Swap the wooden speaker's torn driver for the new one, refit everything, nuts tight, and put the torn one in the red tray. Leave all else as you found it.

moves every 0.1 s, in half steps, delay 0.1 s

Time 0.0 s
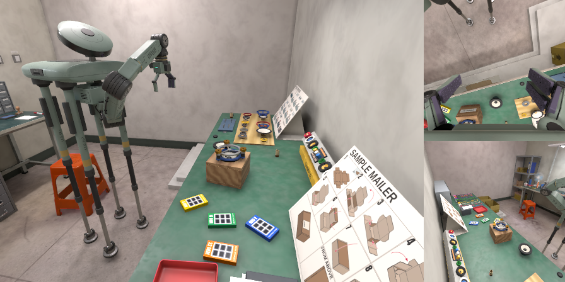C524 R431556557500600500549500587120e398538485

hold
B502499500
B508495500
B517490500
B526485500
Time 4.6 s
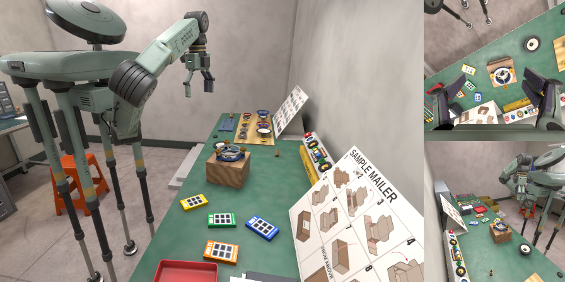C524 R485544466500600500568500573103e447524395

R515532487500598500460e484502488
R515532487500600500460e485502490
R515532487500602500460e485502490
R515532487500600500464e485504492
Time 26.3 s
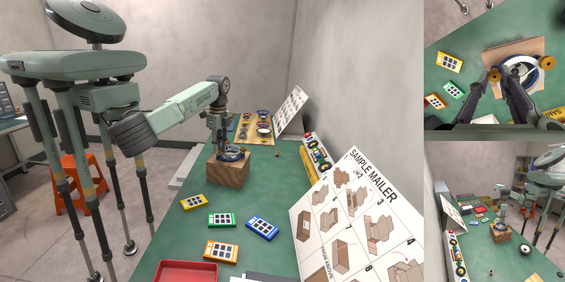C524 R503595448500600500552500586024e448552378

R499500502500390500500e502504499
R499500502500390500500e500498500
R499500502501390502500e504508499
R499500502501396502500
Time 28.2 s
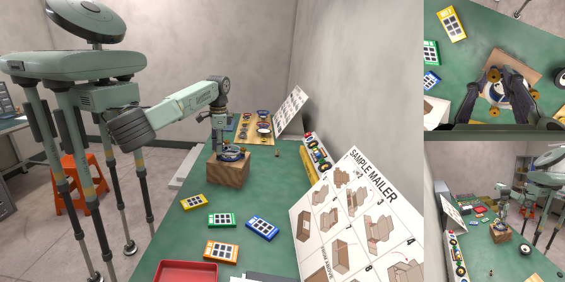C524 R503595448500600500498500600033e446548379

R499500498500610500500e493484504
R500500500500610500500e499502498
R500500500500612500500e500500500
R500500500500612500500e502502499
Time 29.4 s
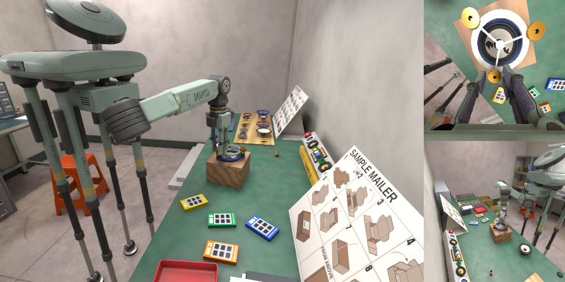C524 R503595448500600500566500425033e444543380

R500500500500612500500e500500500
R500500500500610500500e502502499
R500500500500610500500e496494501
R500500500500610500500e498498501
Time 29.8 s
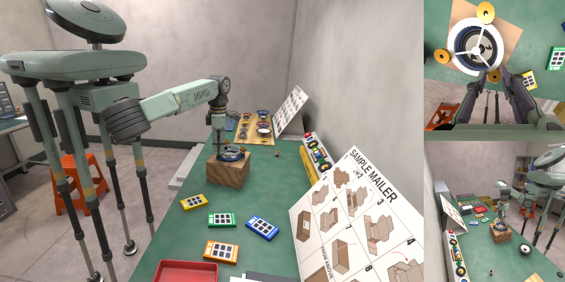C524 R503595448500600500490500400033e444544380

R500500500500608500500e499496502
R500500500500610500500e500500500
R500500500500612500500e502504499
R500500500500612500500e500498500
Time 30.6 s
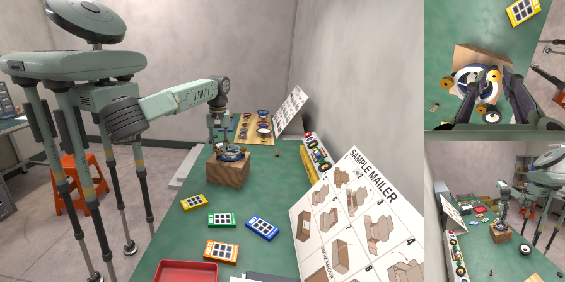C524 R503595448500600500401500516033e443542380

R499500498500526500500
hold
R500500500
R501500502500496500487
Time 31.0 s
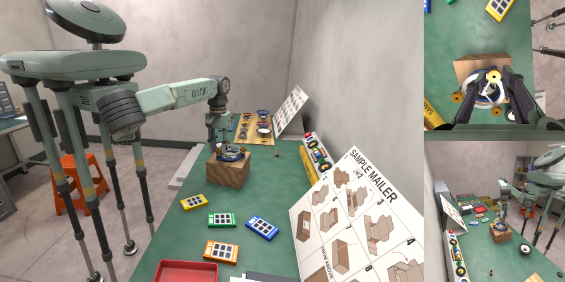C524 R503595448500600500410500544033e441538381

R500500500500486500500
R500500500500468500500e511522495
R500500500500436500500
R499500502500406500500
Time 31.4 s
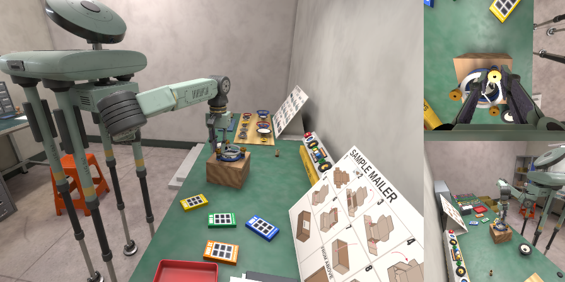C524 R503595448500600500406500534025e442540381

R498500501500390500500e526554490
R498500501501390502495
R498500501501388502500e515532496
R498500501500390500500e506514498
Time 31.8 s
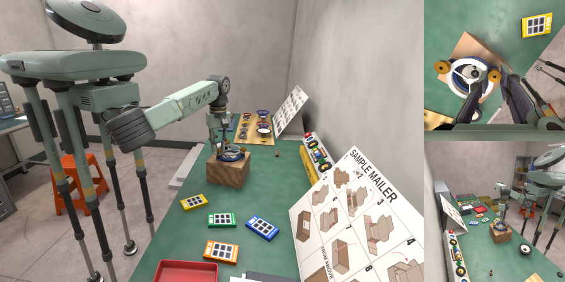C524 R503595448500600500408500461024e447551379

R498500501500392500500e499494502
R500500500500392500500
R500500500500390500500e500500500
R500500500500388500500e502502501
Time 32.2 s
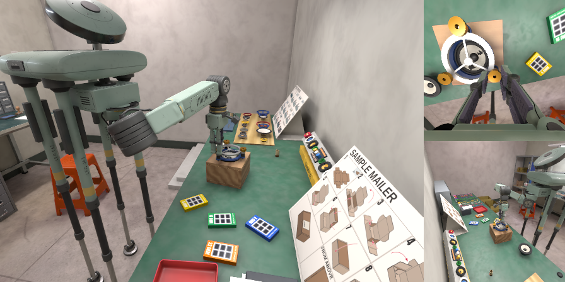C524 R503595448500600500464500407024e448552379

R500500500500390500500e498494501
R500500500500388500500e500500500
R500500500500390500500e498496501
R501500502500392500500e502502501
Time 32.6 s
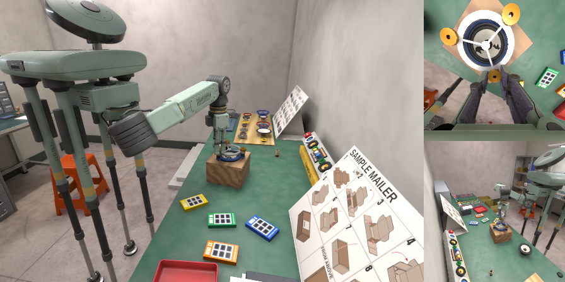C524 R503595448500600500545500411024e448552379

R501500502500388500500e500500500
R501500502500390500500e498494501
R501500502500390500500e500498500
R501500502500392500500e500500500
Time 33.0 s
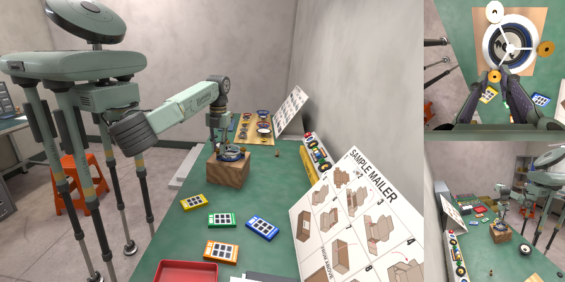C524 R503595448500600500596500472024e448552379

R501500502502390499500e502506499
R501500502502388499500e500502500
R501500502500392500500e502504499
R501500502500390500500e498494501
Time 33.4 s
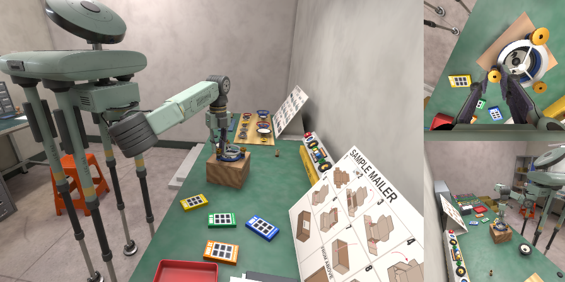C524 R503595448500600500587500550024e448552379

R501500502500390500500e502504499
R501500502500388500500e500498500
R499500502501388502500e502500501
R499500502501392502500e501496502
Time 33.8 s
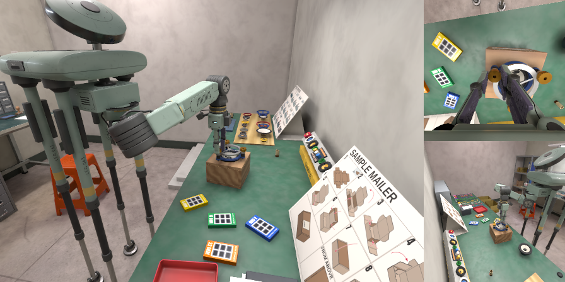C524 R503595448500600500523500597024e448552379

R499500502501388502500e508514500
R499500502500396500500
R499500502500434500500
R499500502500476500500
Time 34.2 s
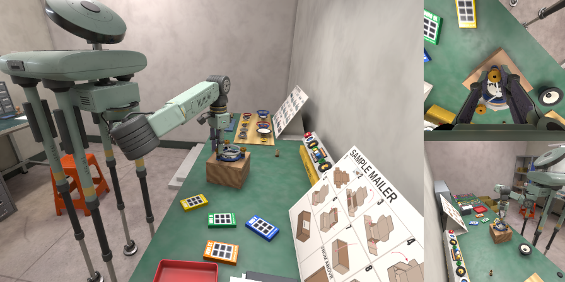C524 R503595448500600500446500584024e449555378

hold
hold
R500500500500500500500
hold
hold
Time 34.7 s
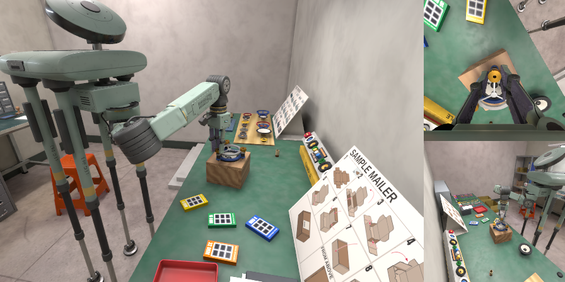C524 R503595448500600500437500578024e450557378

hold
R499500502500516500510
R499500502500534500509
R499500502500564500500
R500500500500592500500
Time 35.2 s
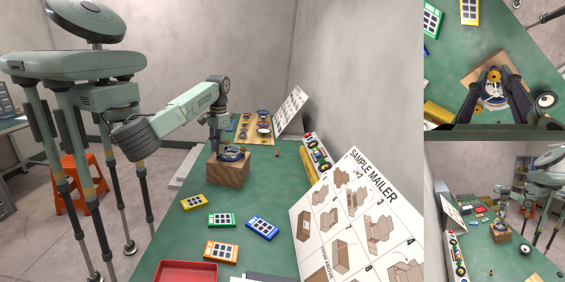C524 R503595448500600500452500588031e449555378

R499500498500606500500
R499500498502606499500e473448508
R500498500502608499500e477454509
R500498500500606500500e491480505
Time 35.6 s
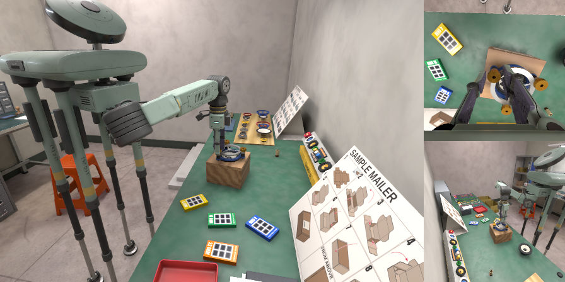C524 R503595448500600500527500596033e445546380

R501500502500610500500e500502500
R500500500500610500500e500502500
R500500500500608500500e501506498
R500500500500608500500e499502498
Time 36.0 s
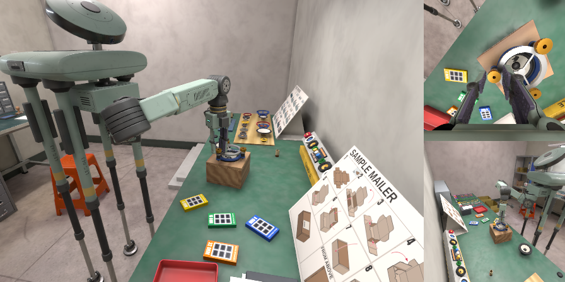C524 R503595448500600500588500547033e444543380

R500500500500608500500e501504498
R500500500500608500500e496494499
R501500502500610500500e498496501
R500500500500608500500e502504499
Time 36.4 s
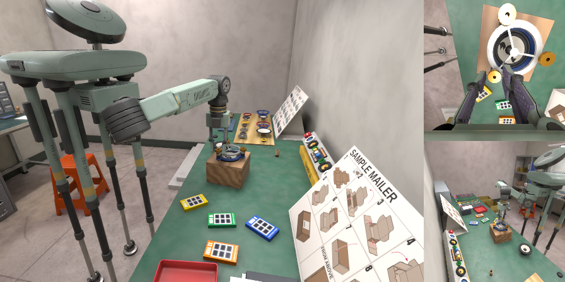C524 R503595448500600500595500469033e444543380

R500500500500608500500e500500500
R500500500500608500500e501504498
R500500500500608500500e500502500
R500500500500608500500e500502500
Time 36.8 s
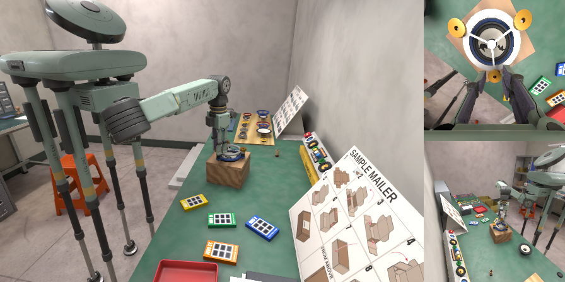C524 R503595448500600500544500410033e444544380

R500500500500608500500e496492501
R500500500500608500500e498496501
R500500500500610500500e502504499
R500500500500602500500e502502501
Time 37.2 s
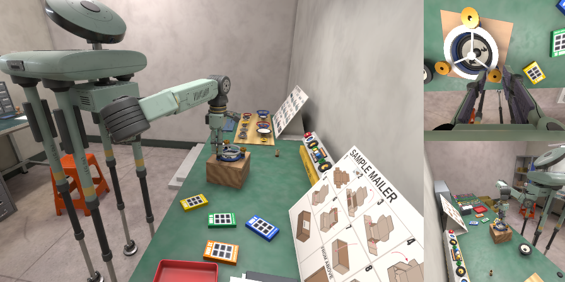C524 R503595448500600500467500406033e444543380

R500500500500564500500
R500500500500524500500
hold
hold
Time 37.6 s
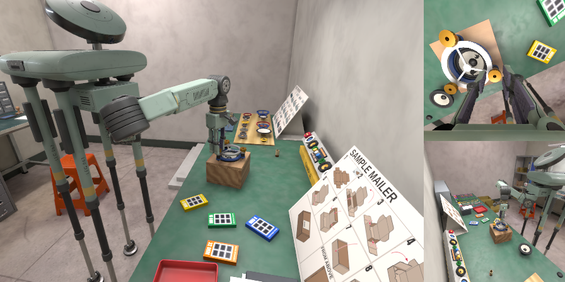C524 R503595448500600500433500426033e443543380

R500500500500486500487
R500500500500468500500
R500500500500436500500
R500500500500406500500e523548491
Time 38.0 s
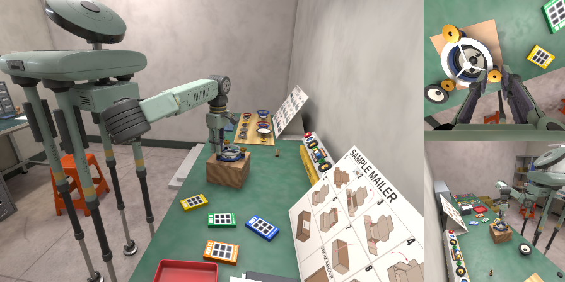C524 R503595448500600500447500415025e444544380

R500500500500394500500
R500500500500392500500e510520497
R501500502500392500494
R501500502500392500500e500500500
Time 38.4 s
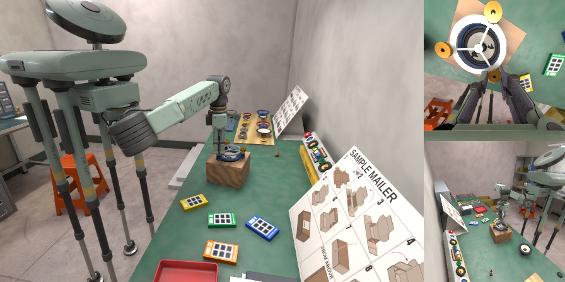C524 R503595448500600500521500402024e448552379

R501500502500390500500e498496501
R501498502500394500500e496492499
R501498502502390499500e499502498
R501498502502392499500e498500499
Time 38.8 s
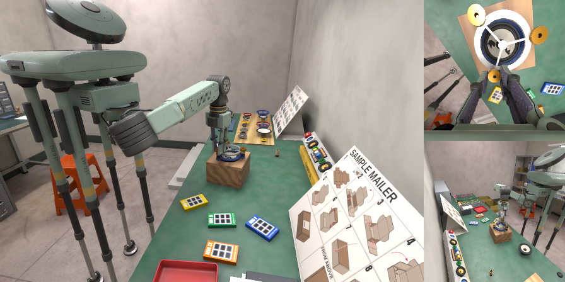C524 R503595448500600500585500447024e448552379

R501498502500390500500e502504499
R501498502500392500500e500500500
R501498502500392500500e496490501
R501498502500392500500e500498500
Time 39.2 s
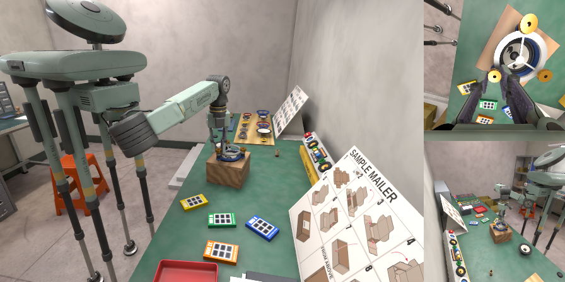C524 R503595448500600500597500525024e448552379

R501498502500394500500e500500500
R501498502501392502500e504504501
R499498502501392502500e500500500
R499500502500390500500e502504499
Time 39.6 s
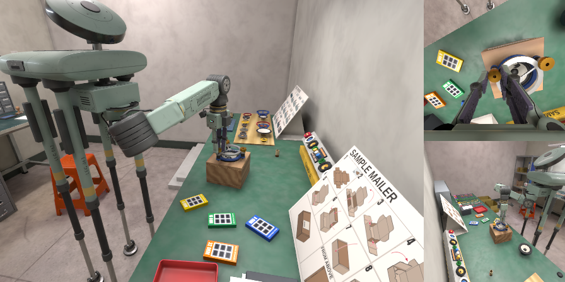C524 R503594448500600500550500587024e448552379

R499500502502392499500e496496499
R501500502501394502500e504506499
R499498502500394500500
R498498501500398500500e518540497
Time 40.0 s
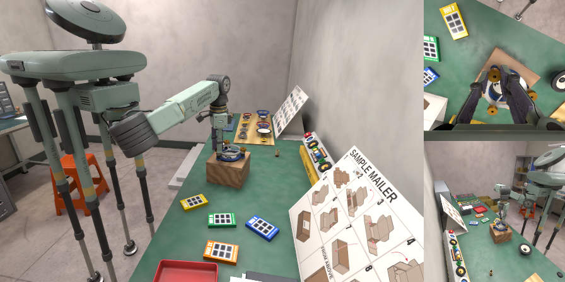C524 R503594448500600500472500596024e448552379

R498500501500438500500
R501500502501476502500
hold
R498500501500500500500
